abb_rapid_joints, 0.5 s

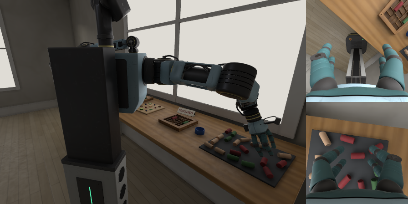R joints 89 128 -114 106 -127 74 21, 114 -688 883, -26 -42 -87, -86 51 0, 56, tips 19 -36 131, 19 36 131, -19 36 131, -19 -36 131. L joints 105 17 -81 103 -73 99 -2, 369 -9 1122, 0 0 -100, 0 -100 0, 112, tips 19 66 131, 19 -66 131, -19 -66 131, -19 66 131. Torso joints 723. Base. Camera -580 -334 1283, 93 20 -29, 21 -98 0
T_ROB_R: MoveAbsJ [88.9,128.0,-114.1,105.9,-127.1,74.0,20.7], vmax, fine, tool0;
T_ROB_R: g_MoveTo 55.7;
T_ROB_R: Set_thumb [18.6,-36.1,130.9];
T_ROB_R: Set_index [18.6,35.8,131.1];
T_ROB_R: Set_middle [-18.6,36.0,131.3];
T_ROB_R: Set_ring [-18.6,-36.0,130.9];
T_ROB_L: MoveAbsJ [105.1,17.3,-81.4,102.6,-72.9,99.3,-2.2], vmax, fine, tool0;
T_ROB_L: g_MoveTo 111.7;
T_ROB_L: Set_thumb [18.6,66.1,131.0];
T_ROB_L: Set_index [18.6,-66.1,131.1];
T_ROB_L: Set_middle [-18.6,-66.1,131.1];
T_ROB_L: Set_ring [-18.6,66.1,131.0];
Set_torso [723.3];
Set_base [0.0,0.0,0.0];

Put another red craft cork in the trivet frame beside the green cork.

T_ROB_R: MoveAbsJ [88.8,127.4,-117.2,102.7,-127.8,69.5,20.7], vmax, fine, tool0;
T_ROB_R: g_MoveTo 56.1;
T_ROB_R: Set_thumb [18.6,-36.0,131.6];
T_ROB_R: Set_middle [-18.6,35.4,130.5];
T_ROB_R: Set_ring [-18.6,-35.9,130.9];
T_ROB_L: MoveAbsJ [105.1,17.3,-81.4,102.7,-72.9,99.3,-2.2], vmax, fine, tool0;
